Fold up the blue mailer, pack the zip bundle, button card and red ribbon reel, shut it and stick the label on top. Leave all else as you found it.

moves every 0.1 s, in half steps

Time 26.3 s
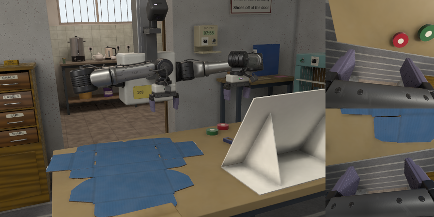C514 R498573554500600500406500466094e418536541 L584569582500600500406500466094e624535653

hold
B500495494
B500482479
B500467461
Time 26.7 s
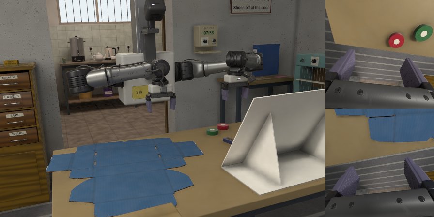C514 R491573552500600500405500470094e412536541 L578569578501600500405501470094e621535648

B501457448
B503455446
B504461454
B503475471
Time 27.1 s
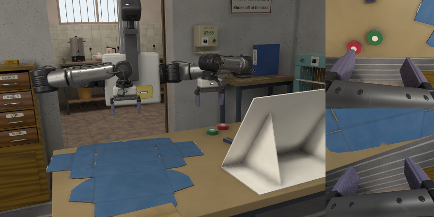C514 R455572543500600500401500484094e378536545 L545570556500600500401500484094e600535620

hold
hold
hold
hold
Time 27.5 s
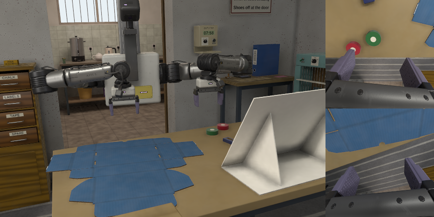C514 R456573544500600500401500485094e374536546 L546569556500600500401500485094e597535617

hold
hold
hold
hold
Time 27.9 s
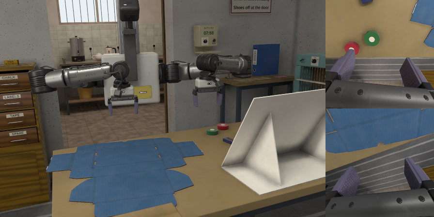C514 R455573544500600500401500485094e374536546 L545569556500600500401500485094e597535617

R491510481500500500460 L481508493500500500460
R479524459500498500460 L451520483500500502460
R462542427500498500460 L416536469499498504460
R452554402500498500500 L392546458499498506460
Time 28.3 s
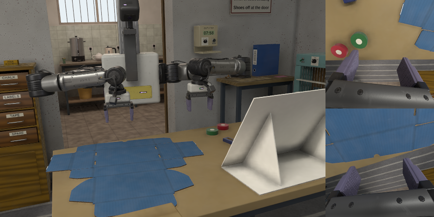C514 R450579533500600500401500484084e371539547 L533575551498600500401498484076e594536610

R449566393500498500462 L378552454499498506500e437510405
R452574400 L376552455499498506500
R467584434498498500500e490538504 L387552461499498504500
R486586472e496538503 L406552466499498504500
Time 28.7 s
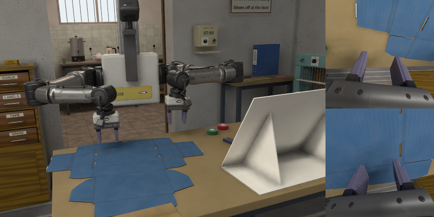C514 R442595515500600500402500482050e367548548 L508586542495600499402495483050e580539590

R499570494e498530502 L436560478
R502550500 L466566487
R502528500 L487556494498500502500
R500520500 L498536498
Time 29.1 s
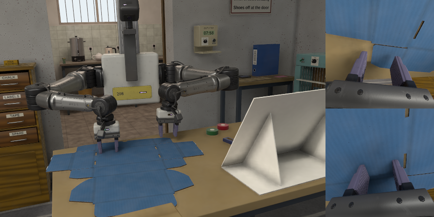C514 R442603515500600500402500482050e367552548 L500598539493600499402493483050e573545583

R500522500 L502518500
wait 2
L502498502
L502500502
L500512502
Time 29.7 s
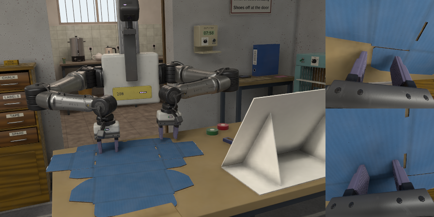C514 R442603515500600500402500482050e367552548 L500599539493600499402493483050e573547583

R500524500 L496526501
L488520500
L482506499
L484492499
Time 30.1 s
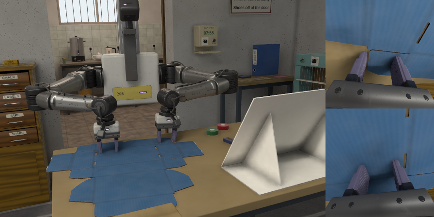C514 R442603515500600500402500482050e367552548 L498603539493600499402493483050e571549582

L492478499
L490464500
L486458498
L477454497
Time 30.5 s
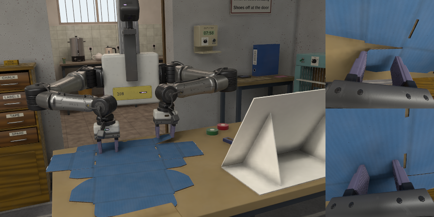C514 R442603515500600500402500482050e367552548 L497597539494600499402494482051e570546581

L467450495
L456454493e466472477
L446462490e457474472
L438476489e453484471
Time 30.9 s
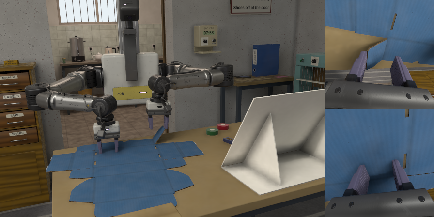C514 R442603515500600500402500482050e367552548 L489587537494600499402494482051e564540577

L429490489e442494467
L425510487e442504468
L423530488
L433552488
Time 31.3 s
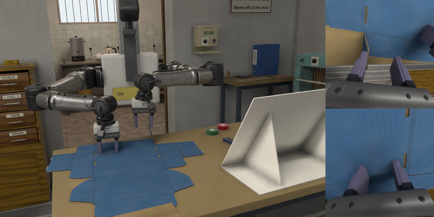C514 R442603515500600500402500482050e367552548 L473585534494600499402494482049e551539570

L446570492
L467578495
L477558497
L494518499
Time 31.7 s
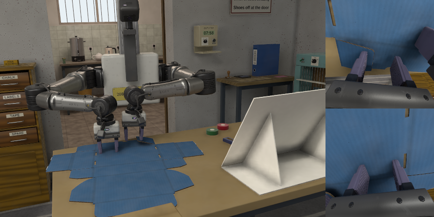C514 R442603515500600500402500482050e367552548 L464599533493600499402493482050e543547566

L507478503
L519436503
R500522502 L526418500e524450510
R500512502 L540424473
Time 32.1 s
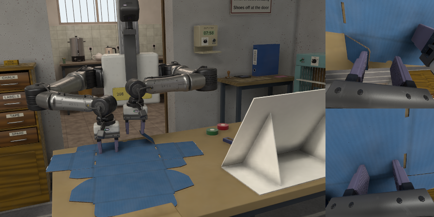C514 R442603515500600500402500482050e367552548 L467588533493600498402493482050e546541567

R500498498 L556446443
R503480483 L573476412
R508464460 L584498392
R516470419 L593520384e500510500
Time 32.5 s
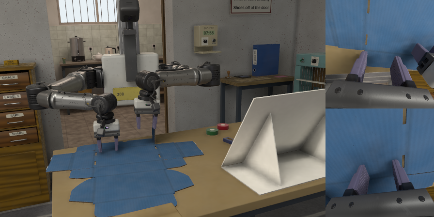C514 R443599511500600500402500482050e369551547 L482581516493600499402493483050e548539569

R519490388e576492480 L600532387
R519510400e574500484 L603540393
R513524429e557504491 L600544399
R505536465 L577552421
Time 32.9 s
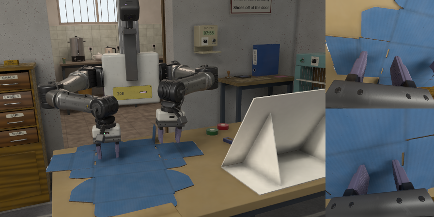C514 R447600491500600500402500482050e384550544 L503588493493600499402493482050e544542567

R498534490 L549554448
R498528500 L522548472
R498522502 L509538491
R498524502 L502522500
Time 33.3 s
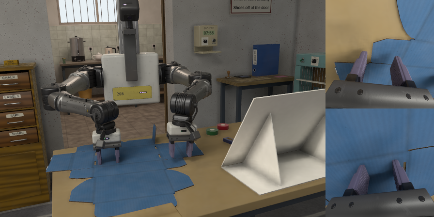C514 R447603490500600500402500482050e385552544 L510598486493600499402493483050e538548565

hold
hold
hold
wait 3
L501502504
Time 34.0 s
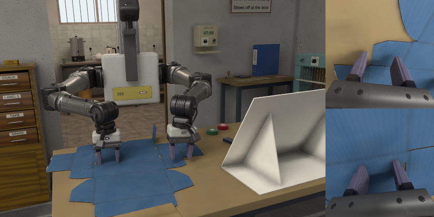C514 R447603490500600500402500482050e385552544 L510599486493600499402493483050e538549565

hold
hold
L500500502
hold
L498508502
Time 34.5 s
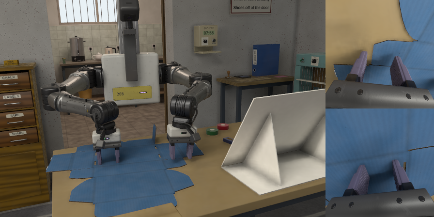C514 R447603490500600500402500482050e385552544 L510599486493600499402493483050e539549565

L498526502
L492530501500498500500
L484516500
L484498500
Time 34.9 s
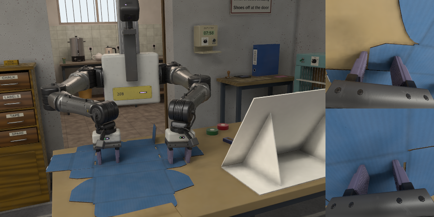C514 R447603490500600500402500482050e385552544 L508603486493600499402493482050e537551565

L490486500
L494472501
L488462500
L482456499
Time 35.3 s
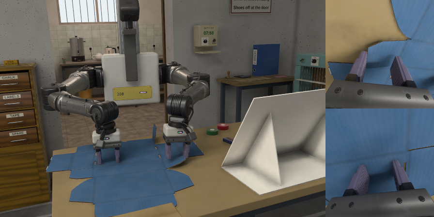C514 R447603490500600500402500482050e385552544 L507597486493600499402493481051e536549564

L473452496
L461452496498500500500
L450456494494500499500
L444466491492500499500
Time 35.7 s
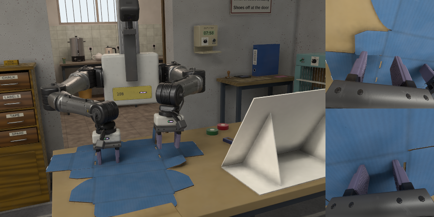C514 R447603490500600500402500482050e385552544 L498587484494600496402493482050e531544563

R498524502 L440476489488500498500e465478493
L433490488486500498500
L429508487483498497500
L431528488483498497500
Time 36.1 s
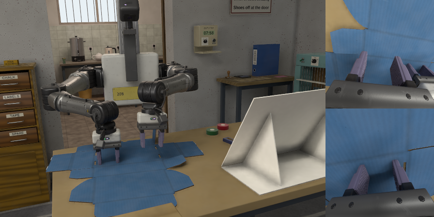C514 R447603490500600500402500482050e385552544 L484586481496599485402493482050e523541562

L438544489484500499500
L452556491486500498500
L467560495488498498500
L484538499
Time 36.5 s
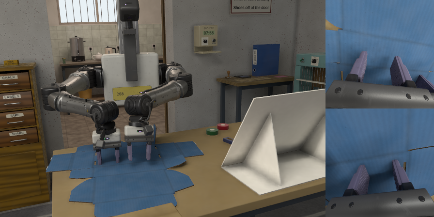C514 R447603490500600500402500482050e385552544 L474598479498597476402493482050e517547561

L502498502
L515454504502500502500
L523420506506502501500e514450500
L533414527512502502500
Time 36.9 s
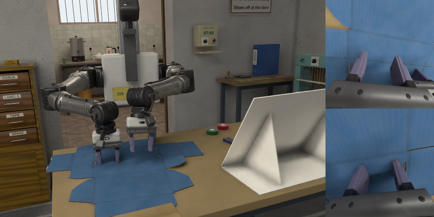C514 R447603490500600500402500482050e385552544 L477586480497598478402493482050e519543561

L545436566519502503500
L564468601525502504500
L578490623527502504500
L597508616523500505500e643502551
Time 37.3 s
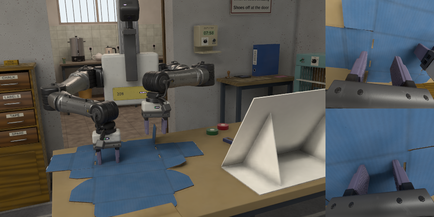C514 R447603490500600500402500482050e385552544 L491580501494600494402493482050e541538566

L622526592514500502500e637510560
L638538566e624516566
L640542553
L616550543
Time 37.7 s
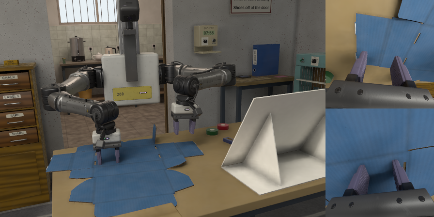C514 R447603490500600500402500482050e385552544 L519587514494600498402493482050e568540580

L575562529502500502500
L537562515
L513548506
L502528502
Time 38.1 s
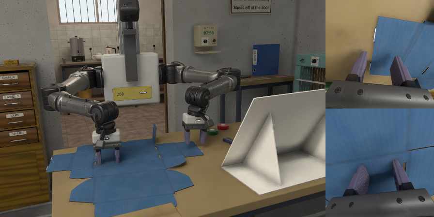C514 R447603490500600500402500482050e385552544 L526598517493600499402493482050e575547586

hold
hold
hold
L498518502
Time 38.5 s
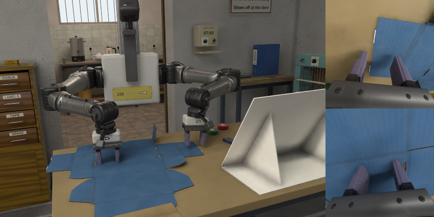C514 R447603490500600500402500482050e385552544 L526599517493600499402493482050e575548585

L496532501
L488526500
L484508499
L486500498
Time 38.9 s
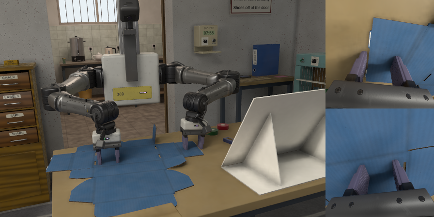C514 R447603490500600500402500482050e385552544 L524603516493600499402493482050e574550584

L492496499e498490498
L498486500
L496478501
L492472501500500498500
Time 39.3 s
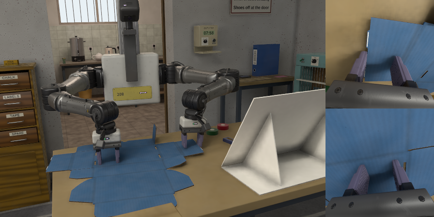C514 R447603490500600500402500482050e385552544 L523600516494600499402494482051e573548584

L488466500499500496500
L477460497501500496500
L467458495
L452460493500502498500
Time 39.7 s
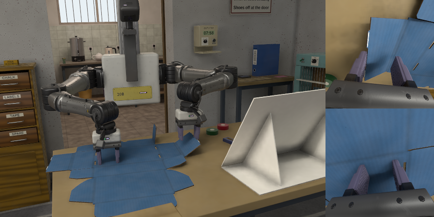C514 R447603490500600500402500482050e385552544 L519591515497600500402497481052e570544581

L442466491499502496500
L432478490
L425492489500502500500
L425512489500502500500e451496471
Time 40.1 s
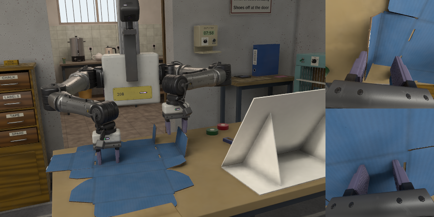C514 R447603490500600500402500482050e385552544 L506585513501600500402501482051e562540575

L431528488e451508471
L442544491e460522478
L457552495
L480544499
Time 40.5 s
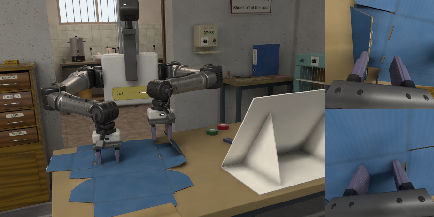C514 R447603490500600500402500482050e385552544 L493590511501600500402501482049e552541570

hold
L507508503498500502500
hold
hold
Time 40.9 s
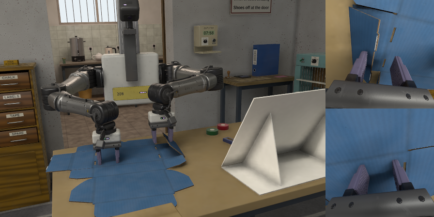C514 R447603490500600500402500482050e385552544 L495592511500600500402500482050e552543570

L509500503500500500460
L521500505500500500460
L538500508500500500460
L551502512500500500460
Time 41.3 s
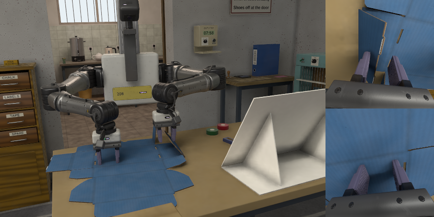C514 R447603490500600500402500482050e385552544 L500592512500600500402500482035e555543571

L557502513500500500460
L554502512
L542500508
L529500506
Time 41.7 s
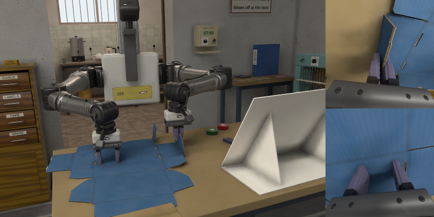C514 R447603490500600500402500482050e385552544 L511592514501600500402501482004e563543576

L513500504
hold
hold
L496484501503500491500e487476494
